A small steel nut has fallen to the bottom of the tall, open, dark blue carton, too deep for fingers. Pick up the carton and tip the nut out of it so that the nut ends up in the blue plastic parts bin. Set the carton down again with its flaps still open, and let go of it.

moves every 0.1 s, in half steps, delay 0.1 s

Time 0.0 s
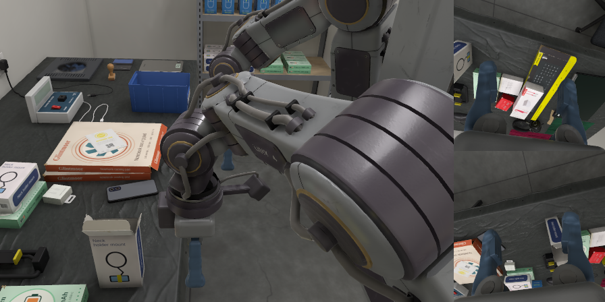C532 R502604411500600500506500400072e540516373 L491601341500600500506500400072e521528291

hold
B495500500
B482501500
B466501500
B455502500
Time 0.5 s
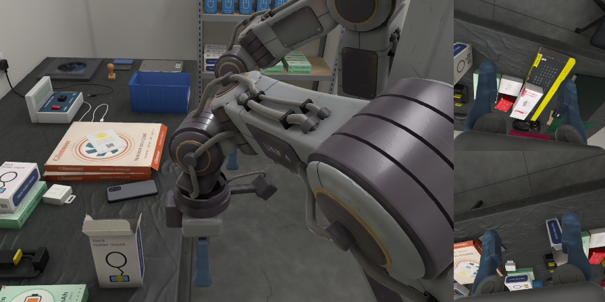C532 R506604411500600500506500400072e543516373 L495601341500600500506500400072e524528291

B452502500
B457502500
B469501500
B485500500
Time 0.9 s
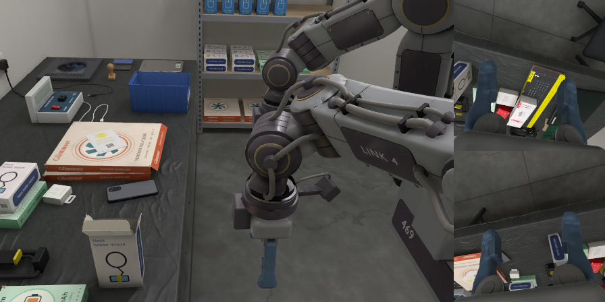C532 R527604411500600500506500400072e562516373 L516601341500600500506500400072e544528292

hold
hold
hold
hold
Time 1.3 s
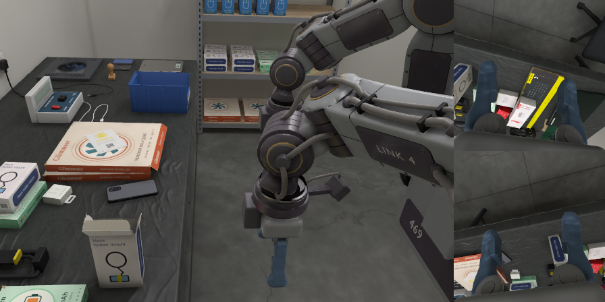C532 R528604411500600500506500400072e566516374 L517601342500600500506500400072e547528292

hold
hold
R484512495499500509500
R467524492500500519500
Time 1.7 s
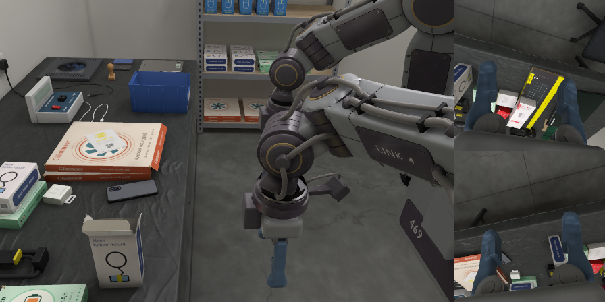C532 R528604411500600500506500400072e566516374 L517601342500600500506500400072e547528292

R449538488499500530500
R436544485498500538500
R429550483498500543500
R427550482498500546500
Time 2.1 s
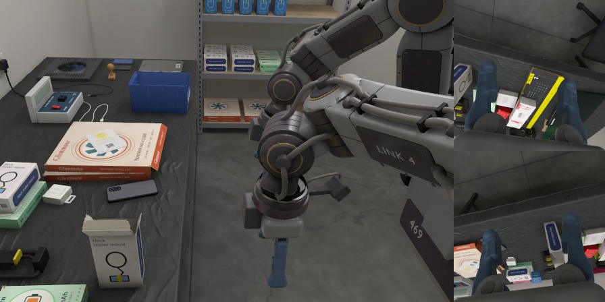C532 R519611409482598499506500400072e562516376 L517601342500600500506500400072e547528292

R425550481498500546500
R425550481498500546500
R425550481498502546500
R426550484498502546500
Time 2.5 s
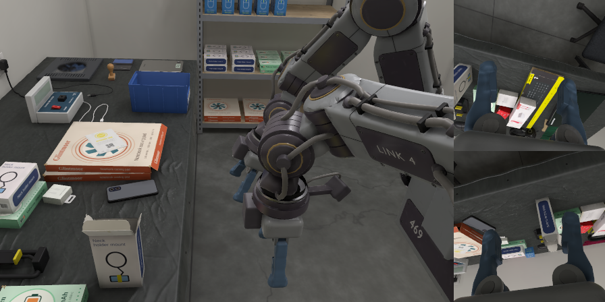C532 R506621406456590497506500400072e552519382 L517601342500600500506500400072e547528292

R426548484498500546500
R426548484498500546500
R424548483498500546500
R425548481498500546500
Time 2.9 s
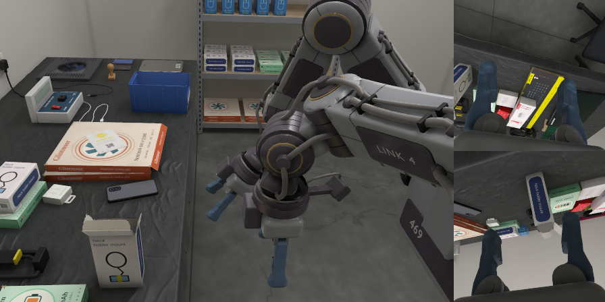C532 R492630402434575496506500400072e538528389 L517601342500600500506500400072e547528292

R424546483498500546500e429596530
R426544484498500546500
R429542486498502546500
R433538488499502541500
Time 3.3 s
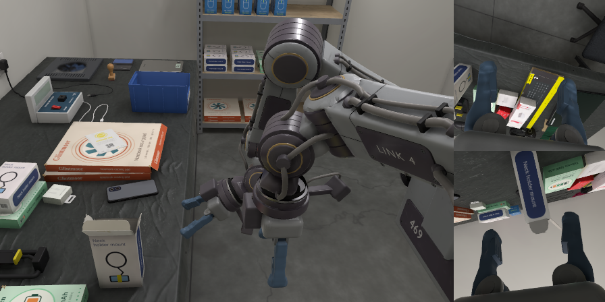C532 R479638399416554495506500400072e526544394 L517601342500600500506500400072e547528292

R442532491500502535500
R453524493500500528500
R471514494499500518500
hold
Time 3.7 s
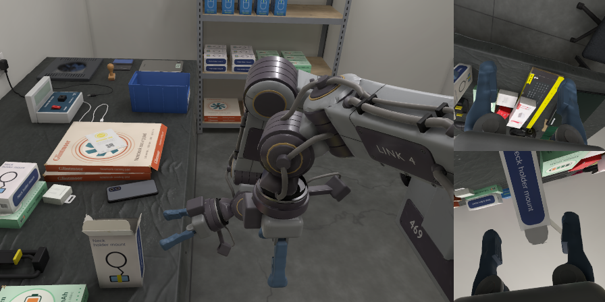C532 R469643397407537495505500400072e519560396 L517601342500600500506500400072e547528292

hold
hold
R477508500502498501500
R451518501
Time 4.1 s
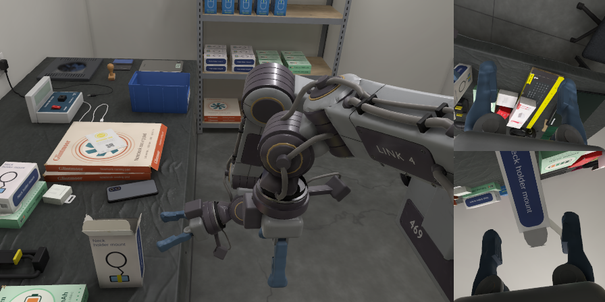C532 R468644397406534495505500400072e518562395 L517601342500600500506500400072e547528292

R432526501
R427526501
R430526500
R434524501
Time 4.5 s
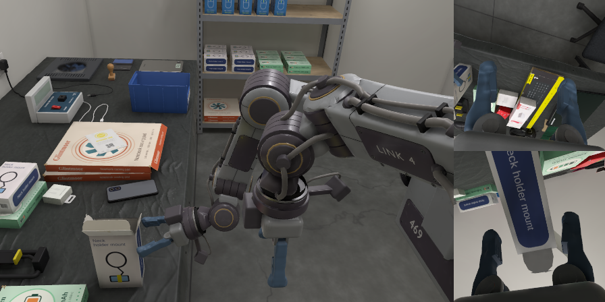C532 R456648397406534495506500400072e518566400 L517601342500600500506500400072e547528292

R446518501
R460514502500502500485
R475508499
hold
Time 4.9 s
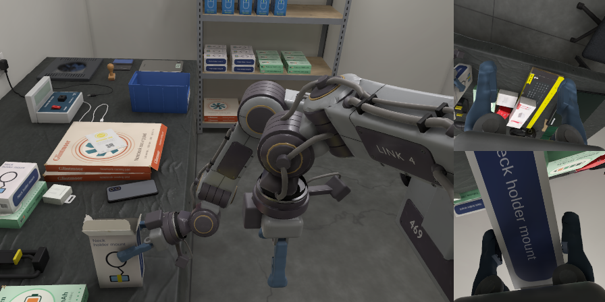C532 R447651397406534495505500400072e518572402 L517601342500600500506500400072e547528292

R496500500
hold
hold
hold
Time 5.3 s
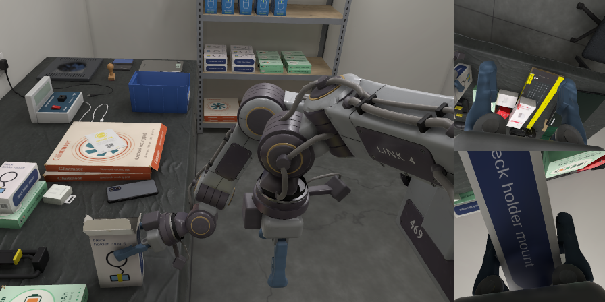C532 R446652397406534495505500400060e518573402 L517601342500600500506500400072e547528292

hold
R500502500500500500497
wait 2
R500472500
R502442504
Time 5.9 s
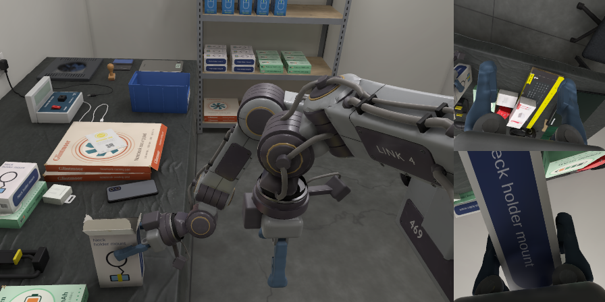C532 R446652397406534495505500400059e518573402 L517601342500600500506500400072e547528292

R506408513498500499500
R514396523494500499500
R517414522481504496500
R515444518467508492500
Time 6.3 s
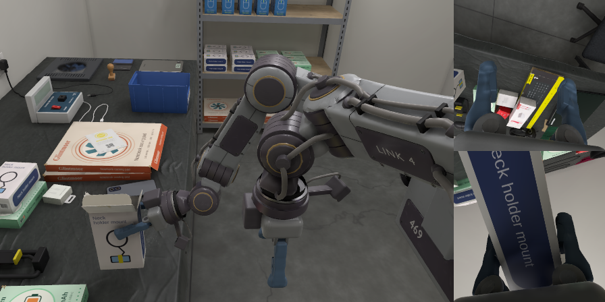C532 R448636399406534495505498400059e520560404 L517601342500600500506500400072e547528292

R511466513458510492500
R509474512455510490500
R511478513455510490500
R512480514455510490500
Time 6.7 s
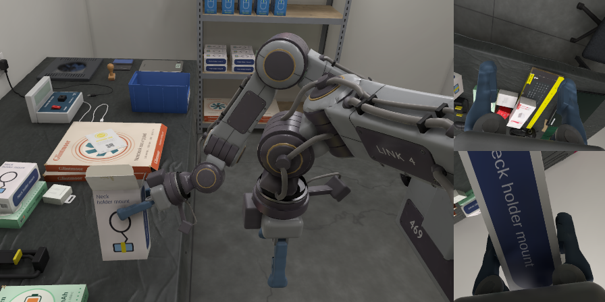C532 R450630401408538492499477403059e525552410 L517601342500600500506500400072e547528292

R512480514455510490500
R511482516455510490500
R513482517455510490500
R513482517457510491500
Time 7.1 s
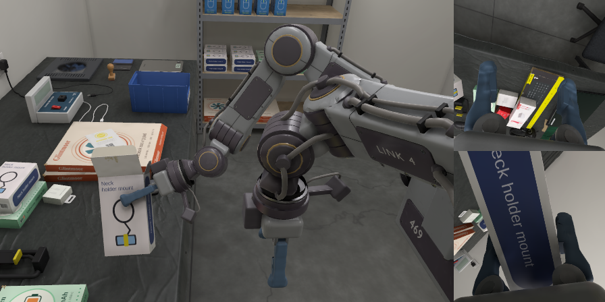C532 R452627404410542487490451413059e530550418 L517601342500600500506500400072e547528292

R515484518457510491500
R513484517457510491500
R515484518455510490500
R515486518455510490500
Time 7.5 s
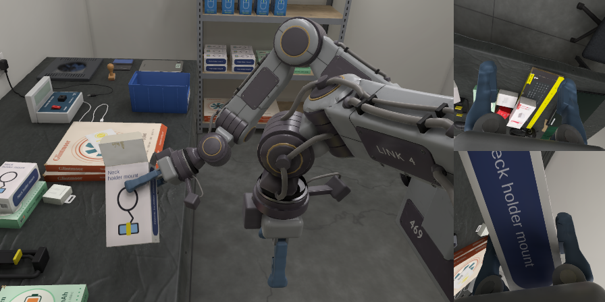C532 R455623408412543480480428433059e535549425 L517601342500600500506500400072e547528292

R515486518457510491500
R513488517458508492500
R512490514465508493500
R509492512474506494500
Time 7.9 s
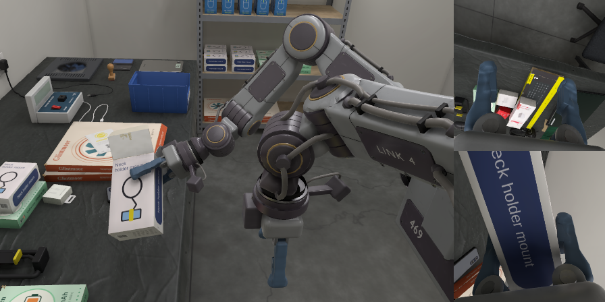C532 R457621411414543474472415456059e540549432 L517601342500600500506500400072e547528292

R506496506483504497500
R502498504
hold
hold
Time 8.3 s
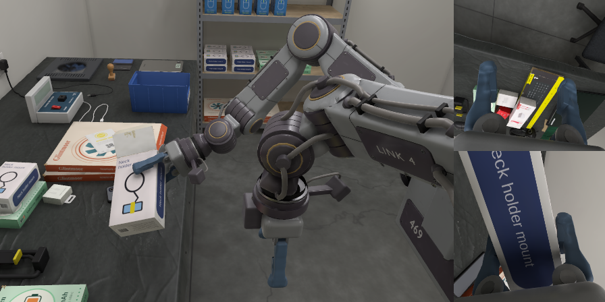C532 R458620412414542471469412465059e543550435 L517601342500600500506500400072e547528292

R500500500
hold
B500497500
B501492500
B501485500
B501479500
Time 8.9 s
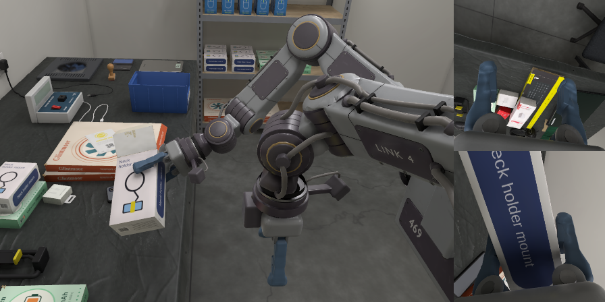C532 R458620413414542471469412465059e543550436 L517601343500600500506500400072e547528293

B501473500
B501468500
B501462500
B501457499
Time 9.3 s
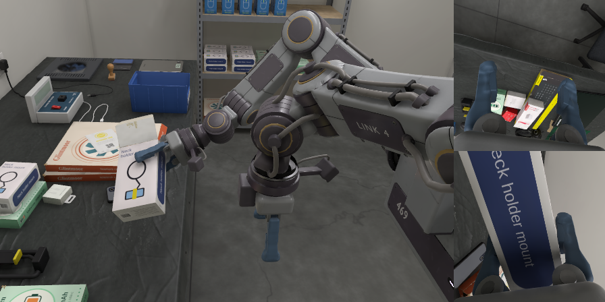C532 R457620425414542471469412465059e541550448 L516601354500600500506500400072e546528305

B502453499
B502449500
B502445500
B502441500
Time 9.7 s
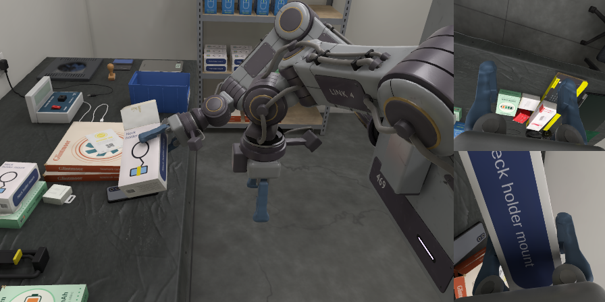C532 R455620445414542472469412465059e540550468 L514601375500600500506500400072e544528325

B502437500
B502434500
B503432499
B503430499
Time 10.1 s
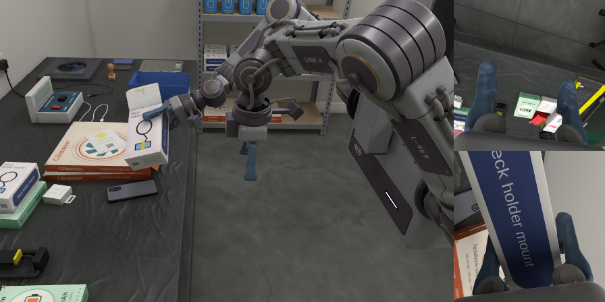C532 R453620469414542472469412465059e537550496 L512601399500600500506500400072e542528353

B503429500
B502428500
B502428499
B502428499
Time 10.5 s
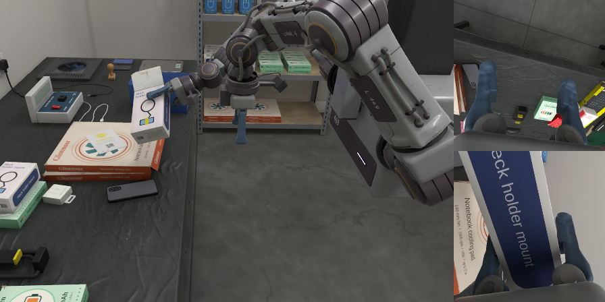C532 R450620505414542472469412465059e534550527 L509601434500600500506500400072e539528384

B503429500
B503430500
B503431500
B502433499
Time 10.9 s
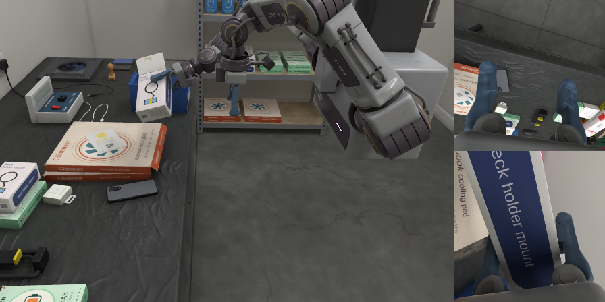C532 R447620536414542472469412465059e532550559 L506601466500600500505500400072e536528416

B502436499
B502440500
B502443500
B502447500
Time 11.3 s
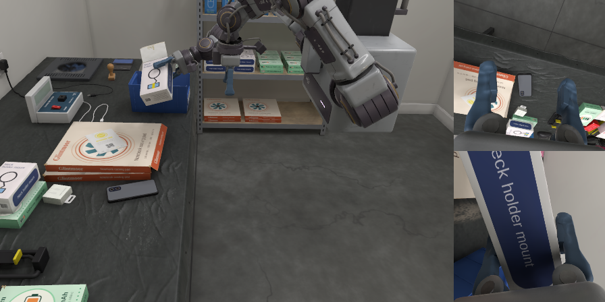C532 R445620562414542472469412465059e529550587 L504601491500600500505500400072e533528445

B502451500
B502455500
B501460499
B501466499
